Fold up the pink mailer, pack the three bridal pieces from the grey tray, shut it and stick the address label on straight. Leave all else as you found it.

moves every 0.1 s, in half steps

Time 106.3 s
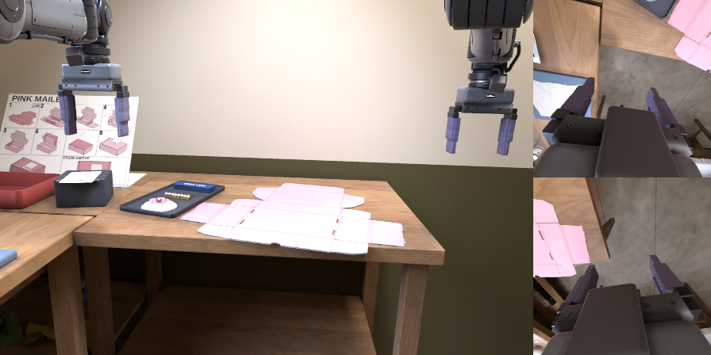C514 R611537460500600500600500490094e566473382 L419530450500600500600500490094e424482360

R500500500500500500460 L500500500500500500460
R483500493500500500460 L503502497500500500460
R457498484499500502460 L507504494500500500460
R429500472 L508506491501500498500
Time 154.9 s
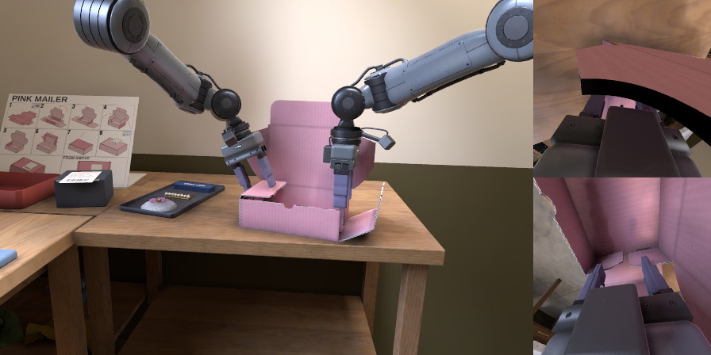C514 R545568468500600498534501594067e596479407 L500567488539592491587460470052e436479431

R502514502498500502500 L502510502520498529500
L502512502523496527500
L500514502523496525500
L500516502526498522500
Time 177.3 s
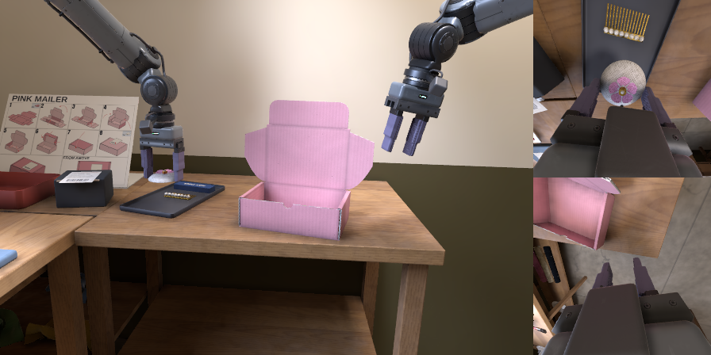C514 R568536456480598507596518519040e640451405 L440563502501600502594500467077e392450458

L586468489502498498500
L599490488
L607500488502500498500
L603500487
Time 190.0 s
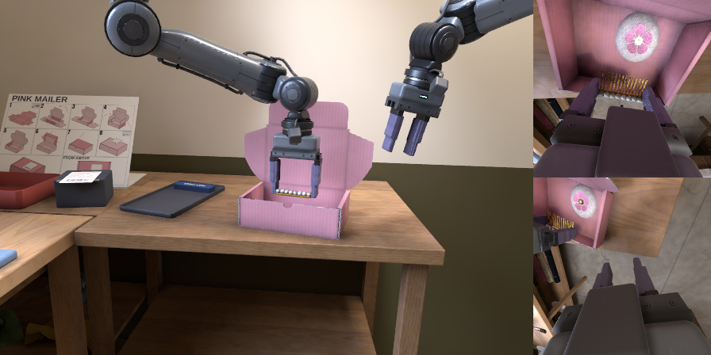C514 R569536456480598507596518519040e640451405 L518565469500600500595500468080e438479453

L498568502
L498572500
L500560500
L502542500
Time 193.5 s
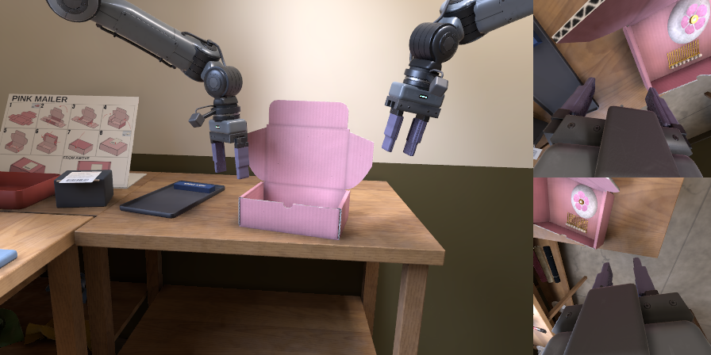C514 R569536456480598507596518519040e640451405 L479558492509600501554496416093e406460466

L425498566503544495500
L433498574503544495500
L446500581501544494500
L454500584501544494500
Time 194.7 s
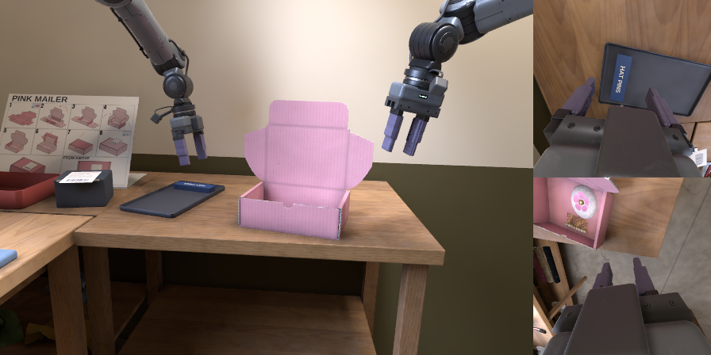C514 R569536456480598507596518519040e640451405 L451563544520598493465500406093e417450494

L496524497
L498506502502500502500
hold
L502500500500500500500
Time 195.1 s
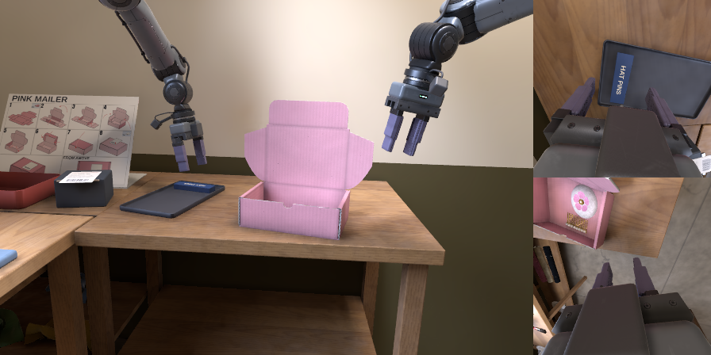C514 R569536456480598507596518519040e640451405 L450566544519598493464500407093e419451494

L500500498
L500506500500500500466
L500524502
L502542502
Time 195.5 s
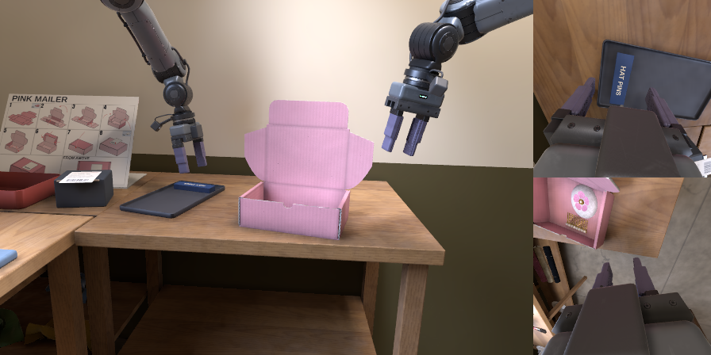C514 R568536456480598507596518519040e640451405 L450568544519598493464500407091e422453495

L502550500
L500550500500502500500
L498538500
L502526502e563508513
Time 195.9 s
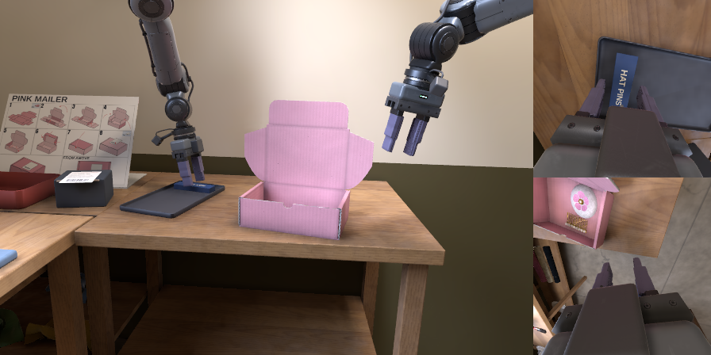C514 R569536456480598507596518519040e640451405 L451578544520598492463500407059e437456498

L500522502502498502500e547504510
L498516502e532502505
L498508500500500500500e516502501
Le504500501
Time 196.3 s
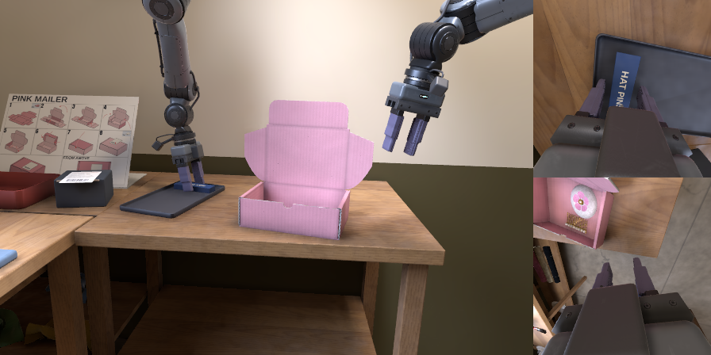C514 R569536456480598507596518519040e640451405 L451582544520598493464500407059e445457499

Le500500502
Le500500502
hold
L498500500
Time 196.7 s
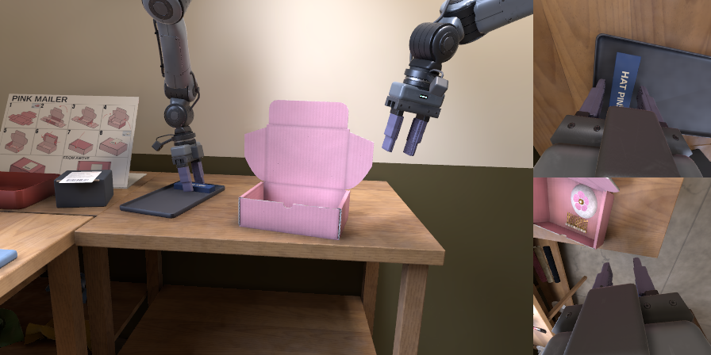C514 R569536456480598507596518519040e640451405 L451582544520598493464500407059e445457499

Le500500502
hold
hold
L500500500500500500472
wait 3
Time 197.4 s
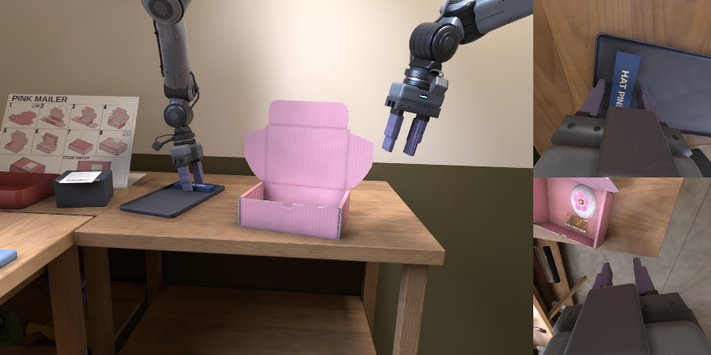C514 R569536456480598507596518519040e640451405 L450582544519598493464500407059e445457499

hold
hold
hold
hold
L500500500500500500494
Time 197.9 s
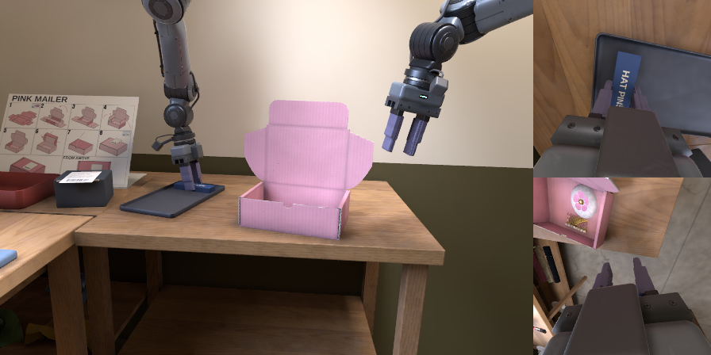C514 R569536456480598507596518519040e640451405 L450582544519598493464500407035e445457499

L501490496498500500500
L500468498
L497450504
L500432502
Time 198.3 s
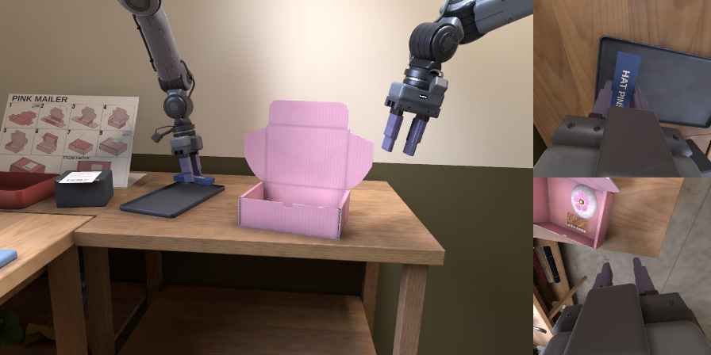C514 R568536456480598507596518519040e640451405 L450574544519598492464500407035e430453499

L506422491500496500500
L515428466500480500500
L527444440500464498500
L536468418500452498500
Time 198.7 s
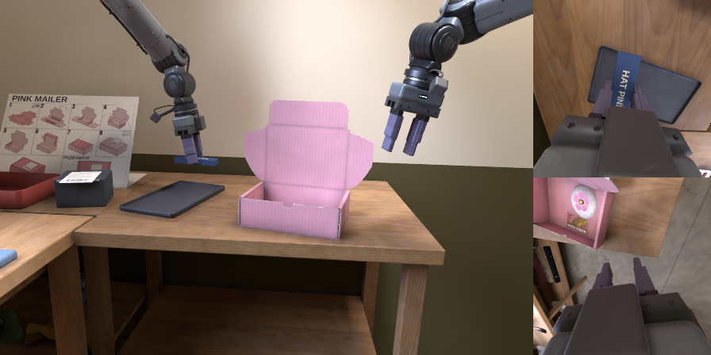C514 R569536456480598507596518519040e640451405 L454559535520598497483501402035e408445491

L542490409498444498500
L545500403498442498500
L545502403500442498500
L548500408500440498500e480510457
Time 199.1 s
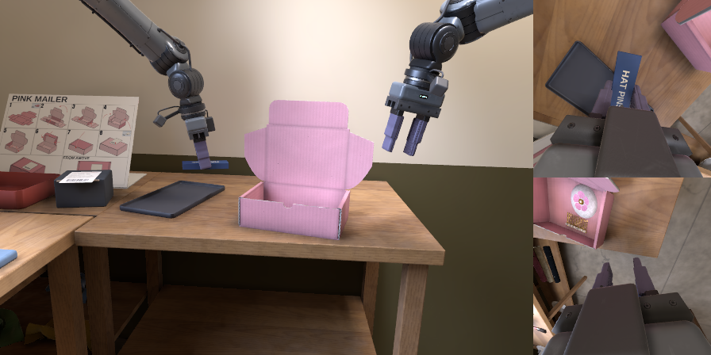C514 R569536456480598507596518519040e640451405 L464559514520598506527500404035e398446479

L557502414500440498500e493518464
L569502425500442500500
L580502433498442500500
L589502447500444500500
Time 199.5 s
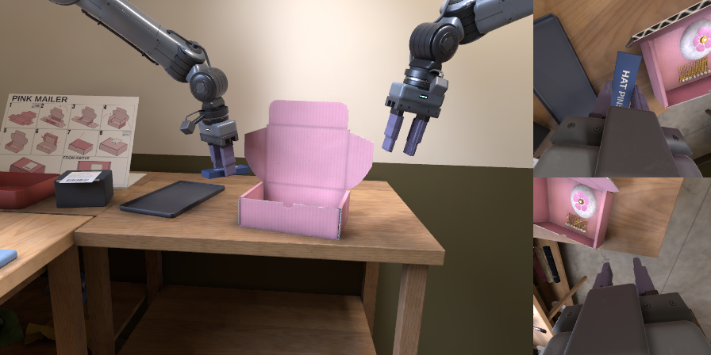C514 R569536456480598507596518519040e640451405 L480559498515598514567500426035e400453471

L591504456500448500500
L595504459500448500500
L592502460500450500500
L579502465500458500500
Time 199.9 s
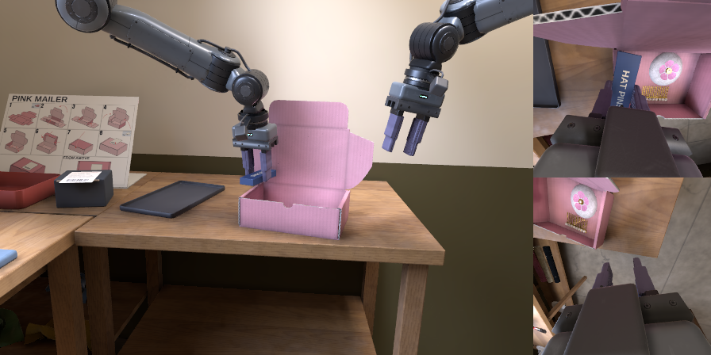C514 R569536456480598507596518519040e640451405 L500560489509598518590500457035e414467463

L557502473500468500500
L530500486500484500500
L509500496502496500500
hold
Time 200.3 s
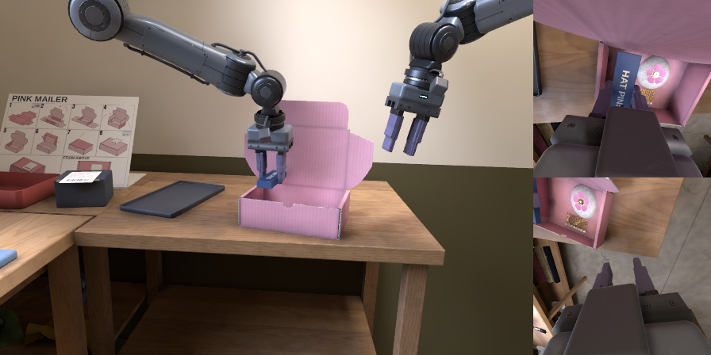C514 R569536456480598507596518519040e640451405 L506560486506598520595501468035e421472460

hold
L500524500
L498552502
L500568502e523506515
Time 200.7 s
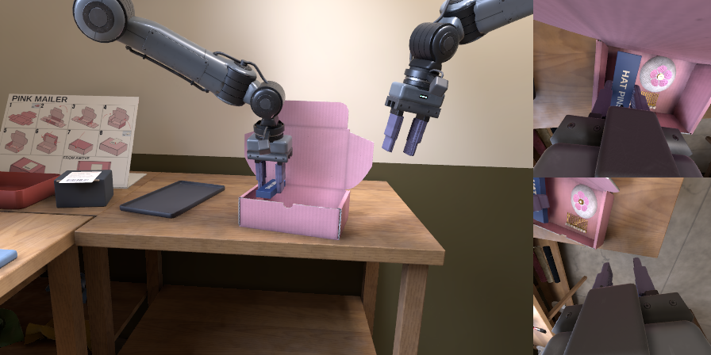C514 R569536456480598507596518519040e640451405 L506568486506598520595500467035e422472462

L500570500e528510512
L500558500e525510505
L498542498e520506500
L500530500e516504501
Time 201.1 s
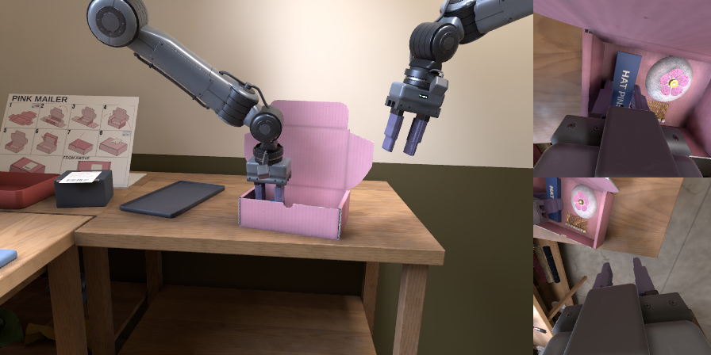C514 R569536456480598507596518519040e640451405 L505580486507598520594500467035e428474463

L500522502
L500512500
hold
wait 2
R500500500500500500507 L500500500500498500510
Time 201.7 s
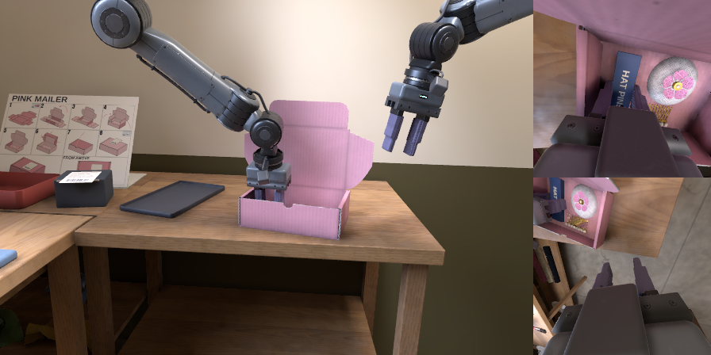C514 R569536456480598507596518519040e640451405 L506582486507598520594500467035e430475463

hold
hold
hold
hold
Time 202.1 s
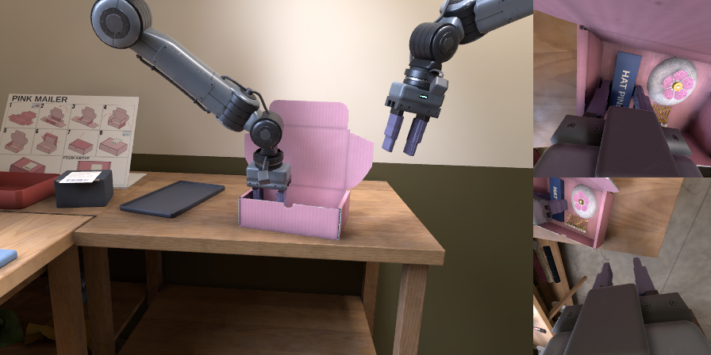C514 R569536456480598507596518519040e640451405 L506582486506598520595500468045e430475463

hold
hold
hold
R499498504502496500500 L500486500
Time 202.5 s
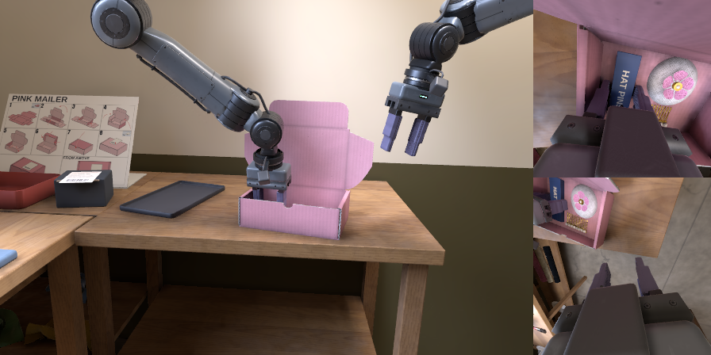C514 R569536456480598507596518519047e640451405 L506582486506598520595500468045e430475463

R498494512504490501500 L500462500
R496492520504482499500 L500436500
R494488527506474499500 L498416502
R493486533508470500500 L491408504500508500500e454480496
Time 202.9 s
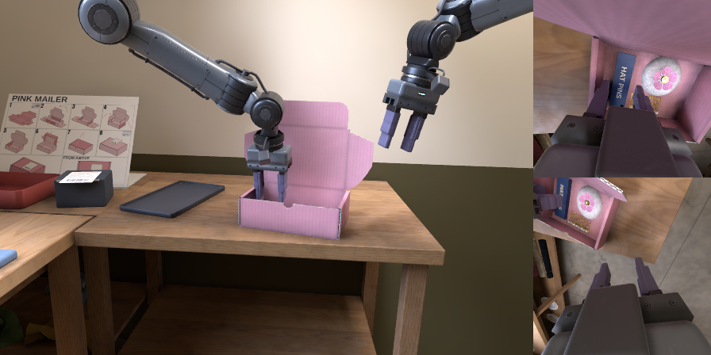C514 R568535459480598507594517530047e640451408 L506571486507598520595500468045e423472462

R495484534510468500500 L482408508500522498500e447474501
R493484535510466502500 L467414513500538498500e440466504
R493484535508466502500 L451426518500552498500e434456513
R492484537508466500500 L444432523501560496500e431444526
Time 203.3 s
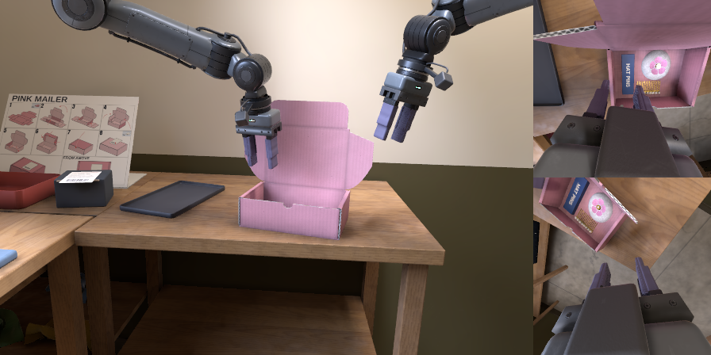C514 R567532466477597509583515554047e639451414 L500552488512597519586499449045e410465464

R492484537510466500500 L442432523501562496500e433434535
R493484535510466500500 L444434521501562496500
R495484534508466500500 L446436521499564496500
R493484535508466500500 L457442528499564496500
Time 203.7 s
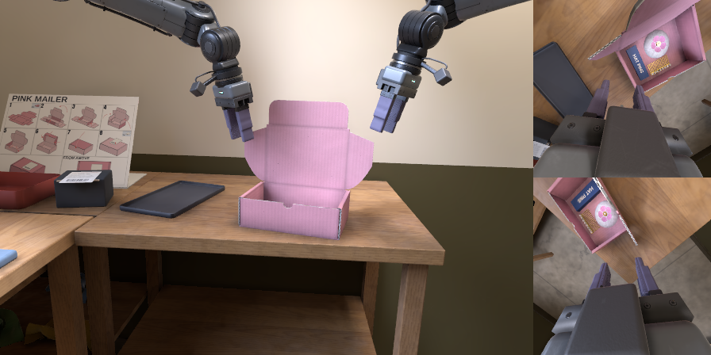C514 R565527475474596509563510577047e638451421 L486535494524597510547497412045e396449471

R493484535510466500500 L477450534501562496500
R493486533510466500500 L498462540501562496500
R493490535508466500500 L515472546501562496500
R489502532508472502500 L528482553501562496500
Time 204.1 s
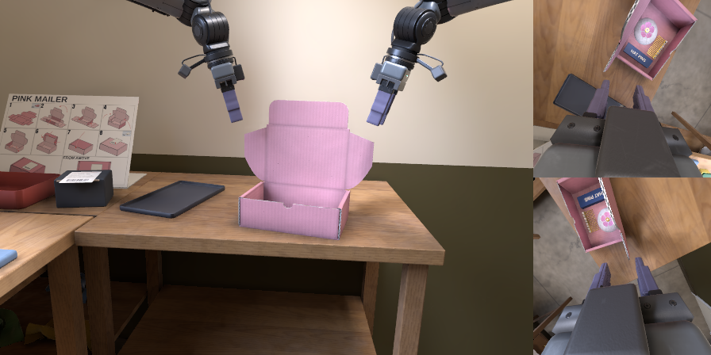C514 R563524483472595509540504591047e636450428 L485526502529596498501498400045e396443479

R489520522504482501500 L536494553501560496500
R488530508502492500500 L535512536500546498500
R491526504502498500500 L524532513500522500500
R494516499 L513534499
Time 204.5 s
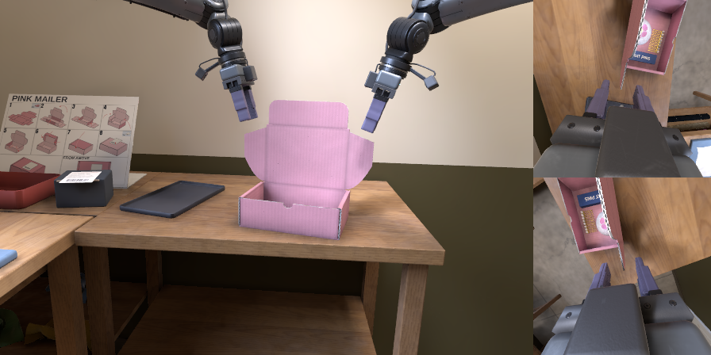C514 R561530487470595509532502595047e634452430 L492528511529595489468498405045e407448488

R498506500 L505518497500500500500
hold
hold
hold
